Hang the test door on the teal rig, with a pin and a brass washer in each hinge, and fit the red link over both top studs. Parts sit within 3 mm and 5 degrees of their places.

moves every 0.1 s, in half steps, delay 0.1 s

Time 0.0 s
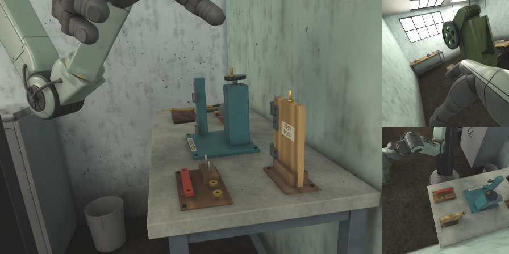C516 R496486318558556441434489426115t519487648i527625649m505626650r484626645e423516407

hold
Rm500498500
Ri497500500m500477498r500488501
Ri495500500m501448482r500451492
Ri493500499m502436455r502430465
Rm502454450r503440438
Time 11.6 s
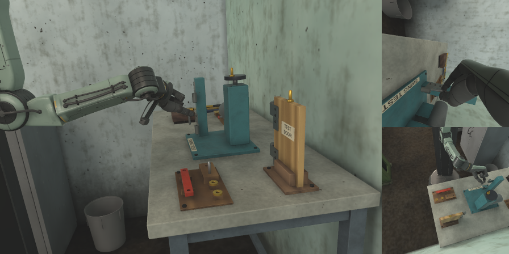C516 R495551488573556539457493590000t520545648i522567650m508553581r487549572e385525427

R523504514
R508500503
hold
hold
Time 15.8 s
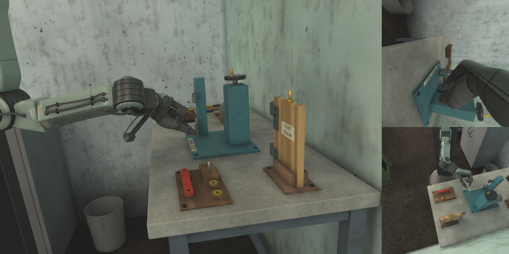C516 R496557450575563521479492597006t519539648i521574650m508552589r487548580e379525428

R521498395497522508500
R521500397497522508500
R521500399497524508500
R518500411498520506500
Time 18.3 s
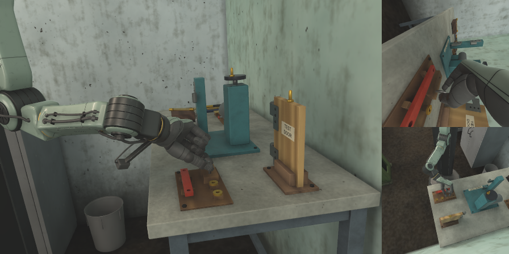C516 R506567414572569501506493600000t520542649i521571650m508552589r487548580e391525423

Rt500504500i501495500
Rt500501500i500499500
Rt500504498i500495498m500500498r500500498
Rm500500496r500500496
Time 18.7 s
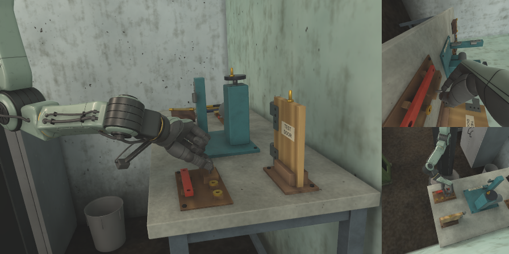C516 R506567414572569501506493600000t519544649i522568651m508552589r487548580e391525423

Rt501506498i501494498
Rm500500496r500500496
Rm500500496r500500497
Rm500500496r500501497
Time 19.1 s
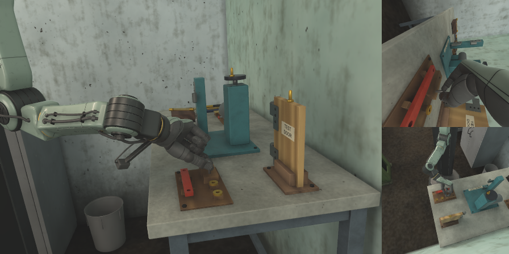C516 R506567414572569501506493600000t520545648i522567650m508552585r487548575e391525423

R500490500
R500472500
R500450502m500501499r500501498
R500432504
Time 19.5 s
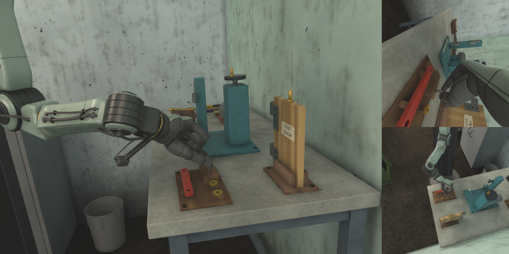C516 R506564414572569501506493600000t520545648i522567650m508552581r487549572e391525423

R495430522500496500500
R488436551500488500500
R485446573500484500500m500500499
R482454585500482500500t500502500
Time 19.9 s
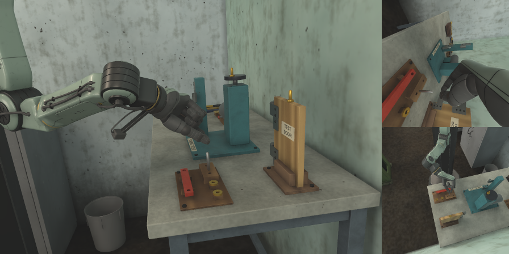C516 R504550419572569503502493600000t520548647i522564649m508553581r487550571e390525424

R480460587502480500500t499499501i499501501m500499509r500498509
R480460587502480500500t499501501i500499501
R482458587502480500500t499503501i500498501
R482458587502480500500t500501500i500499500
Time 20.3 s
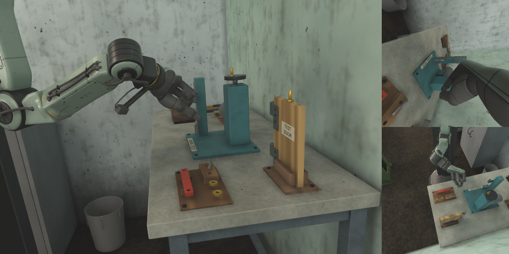C516 R500540439571570513488494599000t519547648i522565650m508552587r487548578e389525425

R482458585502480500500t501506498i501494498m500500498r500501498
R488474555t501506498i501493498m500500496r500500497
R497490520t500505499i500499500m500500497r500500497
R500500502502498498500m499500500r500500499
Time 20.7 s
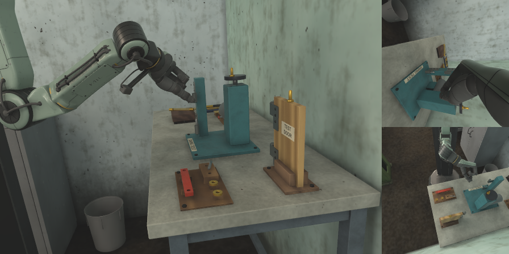C516 R496532456568570521477494597000t519547649i523561650m508552587r487549578e390525426

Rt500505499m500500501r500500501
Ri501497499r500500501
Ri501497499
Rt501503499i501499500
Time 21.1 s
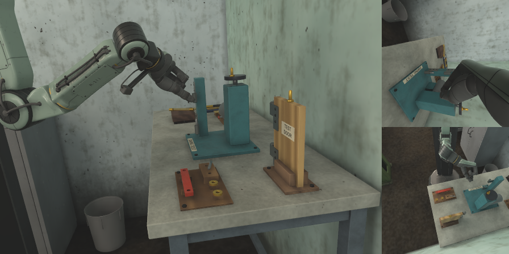C516 R496532456569569522476493597000t519548649i522563651m508552587r487548577e390525426

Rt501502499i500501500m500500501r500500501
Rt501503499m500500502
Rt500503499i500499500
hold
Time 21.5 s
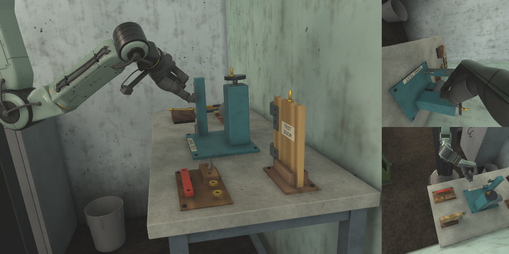C516 R496532456569569522476493597000t519547649i523562650m508552588r487548578e390525426

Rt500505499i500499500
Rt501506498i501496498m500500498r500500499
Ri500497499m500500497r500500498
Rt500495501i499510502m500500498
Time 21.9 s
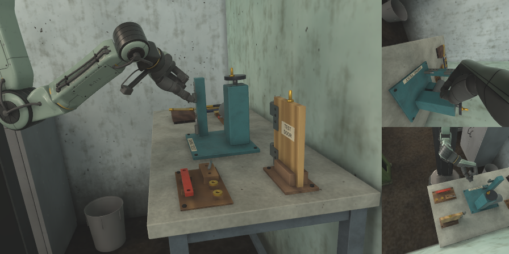C516 R496532456569569522476493597000t519548649i523562650m508552588r487548578e390525426

Rt500476503i497530504m500500501r500500499
Rt498460503i497554501m500500502r500500502
Rt501449498i498554496m500500503r500500503
Rt501463496i499535495
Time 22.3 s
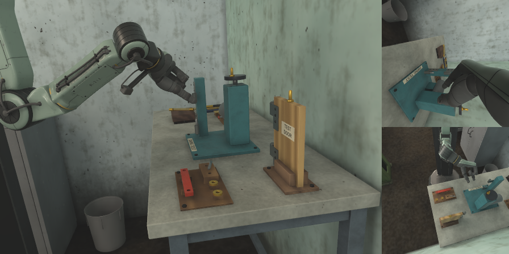C516 R496532456569569522476493597025t518526652i521589654m508552587r487548577e390525426

Rt502477495i500517495
Ri500507498
Rt500496499
hold
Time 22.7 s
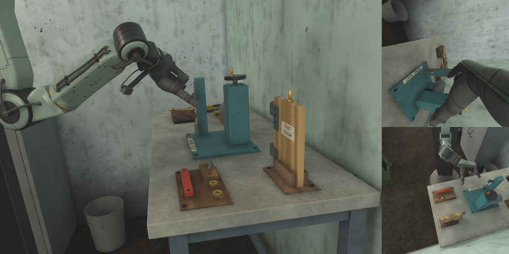C516 R496532456569569522476493597081t520488648i520625648m508552589r487548579e390525426

hold
R500504496498508504500t500507501i500497501
R503508490498518506500t500511501i500494501
R503512486497524510500t500512501i500491502
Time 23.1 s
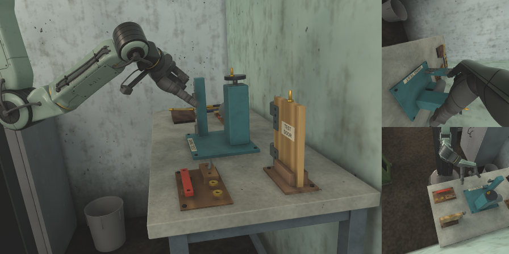C516 R497533455568571519480493598078t520491648i520624649m508552589r487548579e389525426

R505514482497530512500t500511500i500491501
R505516482499534514500t500510500i500490500
R505518482499534514500t500510500i500490500
R507516480499534514500t500509497i500490500
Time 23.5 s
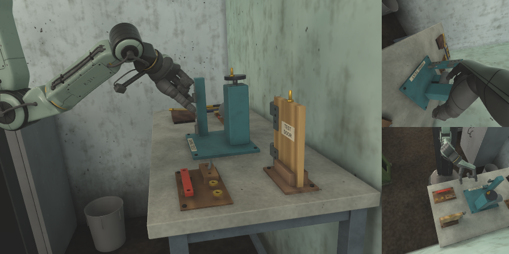C516 R497536451563577502504494600057t520505649i520610650m508552589r487548579e385525426

R507516480501534512500t500511490i499490495
R507518480501534512500t501511484i500489489
R507518478501534514500t501508485i501490485
R507516478503534514500t502506489i503491485
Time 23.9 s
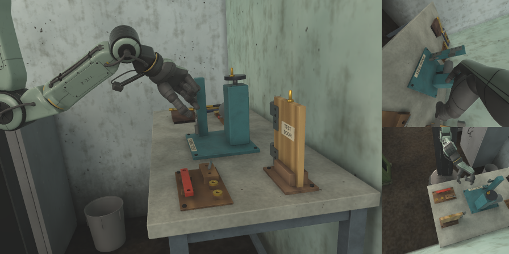C516 R499540446553584487531495595035t521520636i520595642m508552589r487548579e384525427

R507516478505534512500t501507495i502491491
R507518478505534512500t501509498i502491496
R507518478505534510500t500509499i501490499
R507516478507534511500i501490500
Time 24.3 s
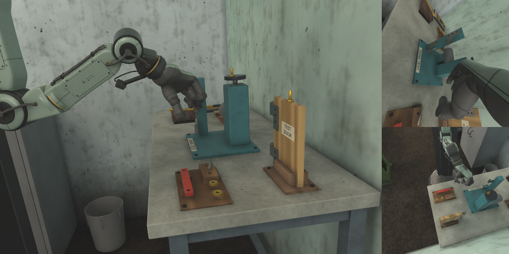C516 R500544441541589479552496585023t522527629i522585631m508552589r487548579e385525427

R507516478507532511500i500495500
R507516478507532511500t500505500i500495500
R507518478509534511500t500501501i500499500
R510518477509534509500t501500499i501495498m500500499r500500499
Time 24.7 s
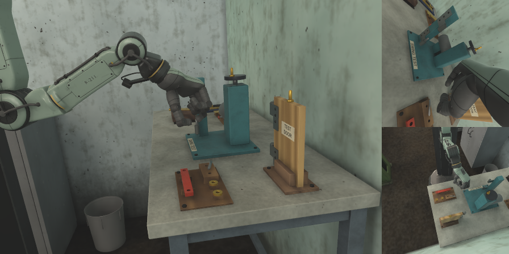C516 R501548436528593476572497569011t522534628i523576630m508552589r487548579e386525427

R508518474509534509500t500498500i500499500m499500500r500500501
R508516476509534509500t500502500
R508518476512534507500t500504500m500500501r500500501
R508518476512534505500t500505500
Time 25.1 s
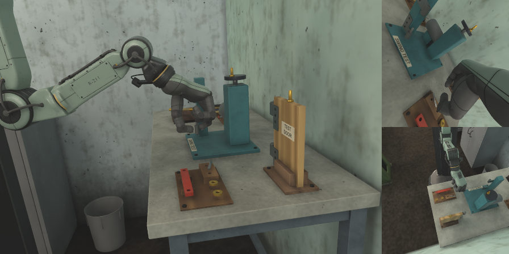C516 R502552431514596478588498547010t522534629i524574630m508552589r487548580e388525427

R506518474512534505500t501504498i501495498m500500499r500500498
R506516474512534505500t500499500i500499500m500501500r500500499
R506516474512534505500t500499500i500499500
R506518474512532503500t499500501i499502501m500500501r500500501
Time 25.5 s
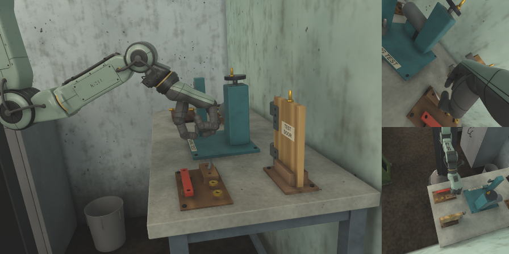C516 R503557425505599485598498522004t523539628i524571629m508552589r487548579e390525426

R506518476512532501500
R506518476512532501500t500501500
R506516476512532501500
R503514480510526501500
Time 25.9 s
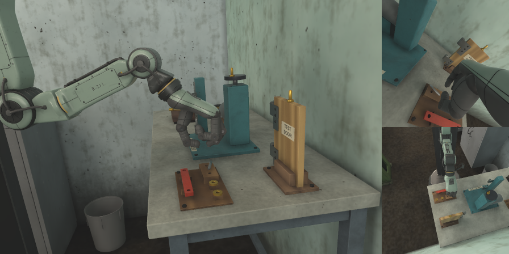C516 R504561420500600494600499497005t522539629i524573630m508552590r487548580e391525426

R503510488506518498500
R500504494502508498500
hold
hold
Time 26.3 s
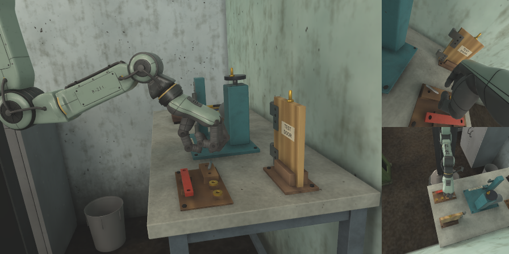C516 R505563417500600500598500482005t522539628i524573630m508552590r487548580e391525426

hold
hold
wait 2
R506516506
R511530513
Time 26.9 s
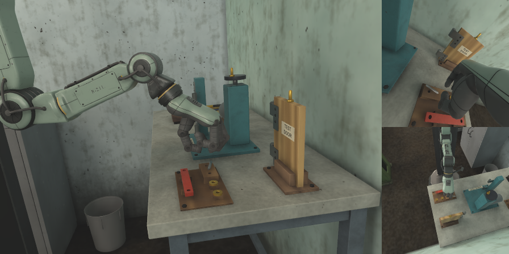C516 R505563418500600500598500482005t522539628i524573630m508552590r487548580e391525426

R511534515
R509532511
R506530504
R502526502
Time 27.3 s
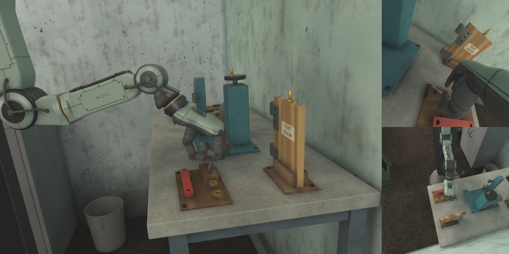C516 R507572420500600500598500482005t522539628i524573630m508552590r487548580e392525426

R500524500
R498522500
hold
R500504500
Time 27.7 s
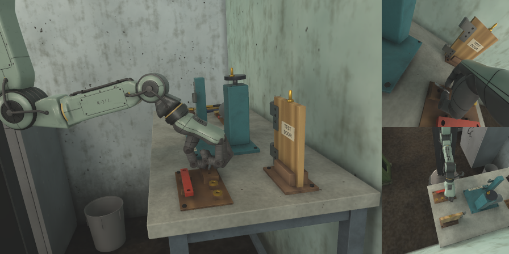C516 R507576420500600500598500482005t522539628i524573630m508552590r487548580e391525426

Rt500501500i500499500
Rt500505500i500496501
R498502500500500502500
Ri500496501
Rt500503500i501496500
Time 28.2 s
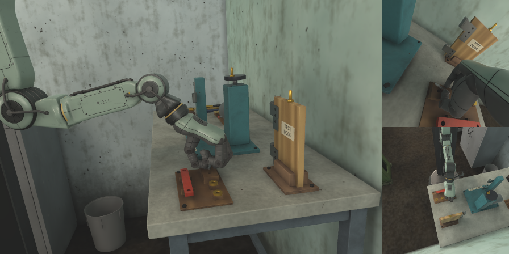C516 R508575420500600500598500482000t522543628i524570630m508552590r487548580e391525426

Rt500503500i501496500
Rt500503500i500496500
Rt500499500i499500500
Rt500502498i500498498m500500498r500500498
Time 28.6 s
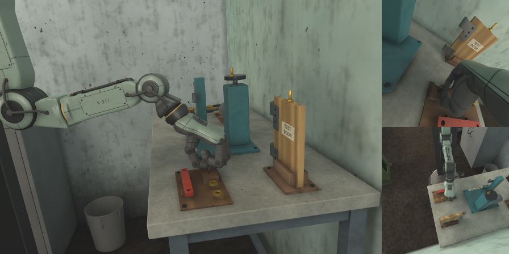C516 R507575420500600500598500482000t522545629i525567630m508552590r487548580e391525426

Rm500500496r500500496
Rt501503498i501497499
R500502500t501503499m500500496r500500496
Rt501504499i501496499m500500496r500500497
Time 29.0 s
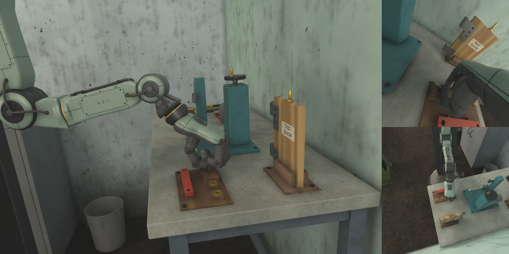C516 R507576420500600500598500482000t522545628i525567629m508552586r487549576e391525426

Rm500500496r500500497
Rt500505498i500495498m500500496r500501497
Rm500500496r500501497
Rt501506498i501494498m500500496r500501497
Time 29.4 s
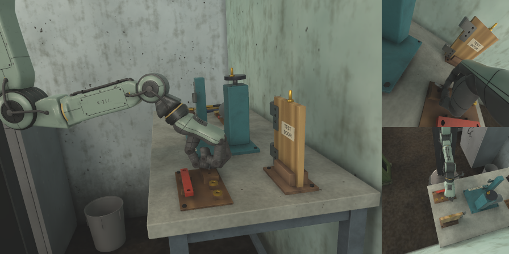C516 R507576420500600500598500482000t522546628i525566630m508552581r487549572e391525426

R500500500r500501497
R500494500i501494497m500501498
R500488500
R500482500m500501498r499501499
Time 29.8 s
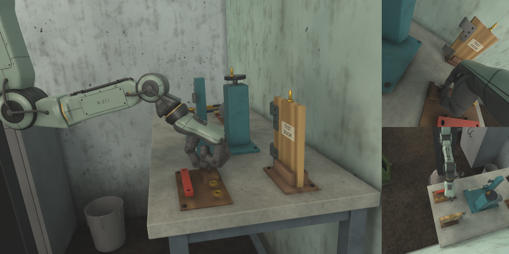C516 R507575420500600500598500482000t522546628i525566631m508553577r487550569e391525426

R500476500
R500468500
R502458502
R499446510496494502500
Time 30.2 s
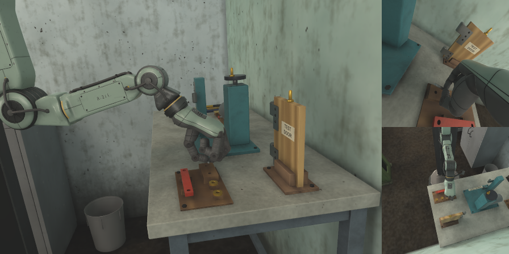C516 R507569420500600500598500482000t522546628i525566631m508554576r486551568e392525426

R497438518490484501500
R496452528484476501500
R494472534482472501500
R491482538480470501500
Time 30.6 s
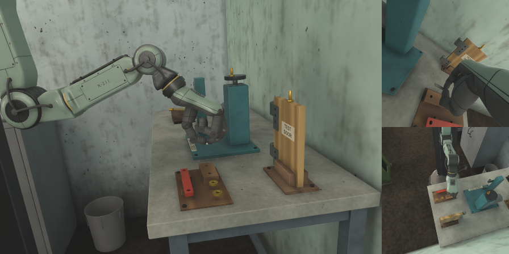C516 R507558424500600492600499493000t522546628i525566631m508554576r486551568e394525426

R491482538480468499500
R492482536480468497500
R490480535480470495500
R490480535480470495500
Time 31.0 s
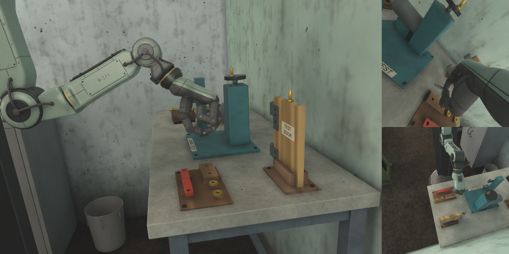C516 R505554431505597477598499517000t522546628i525566631m508554576r486551568e392525427

R490482535482470495500
R490484535482470493500
R490482535483468491500
R490482533483468489500
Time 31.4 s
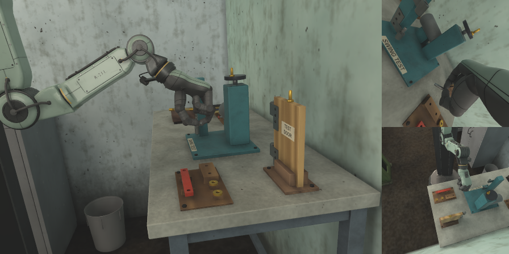C516 R503549439517592465592498540000t522546628i525566631m508554576r486551568e388525427

R490482533483470489500
R488482533485470489500
R488482533487470487500
R488482533487470485500
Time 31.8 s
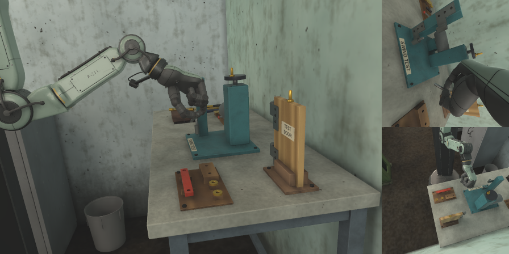C516 R502545446534585459579498561000t522546628i525566631m508554576r486551568e383525426

R490482533487468485500
R488482531487468483500
R488482531489470483500
R488484531489470483500
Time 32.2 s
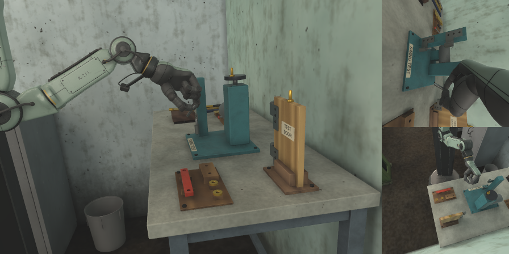C516 R500540454553575461562497578000t522546628i525566631m508554576r486551568e377525424

R490484529491470481500
R490482529491470483500
R490482529491468487500
R490482529493468489500
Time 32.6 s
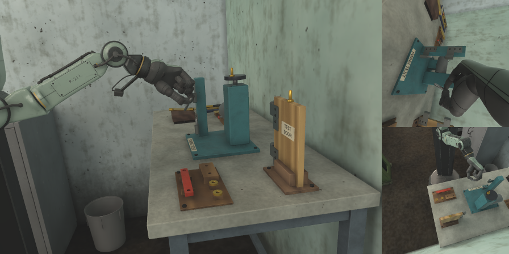C516 R498536461571564469542497591000t522546628i525566631m508554576r486551568e371524422

R492482528495468490500
R492486524497472492500t500505498
R495490516498478494500
R497490514498482494500
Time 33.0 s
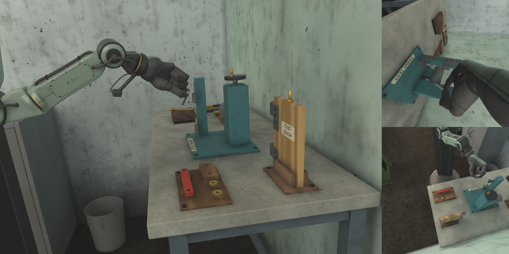C516 R496532468581557484519499598000t522546628i525566631m508554576r486551568e369524422

R497490514500482494500
R495492514501482492500
R495492514501482490500
R495492514503480490500
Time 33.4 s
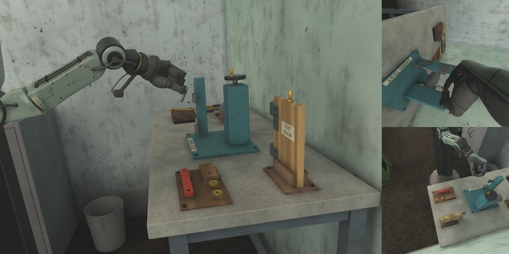C516 R495529472586551497504499600000t522546628i525566631m508554576r486551568e369524423

R495492512503480492500
R497492512503482490500
R497492514505482488500
R495492514505482488500
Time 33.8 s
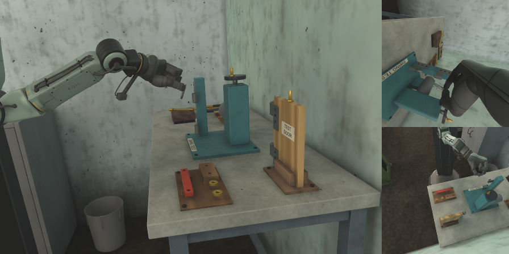C516 R495527475589545510491497600000t522546628i525566631m508554576r486551568e369524424

R495492512505482486500
R497494514505484486500
R497494514505486486500
R497492514507486486500
